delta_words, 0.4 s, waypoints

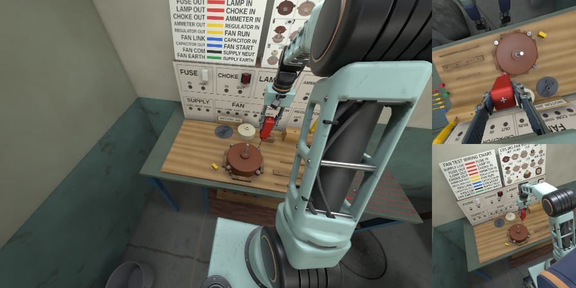R 238 463 485, 1 100 0, -99 1 17, 41. Base. Camera 722, 0 78 63, 100 0 0

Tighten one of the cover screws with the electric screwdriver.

R down 5 near 1 tipaway 0 close 10 B500500500
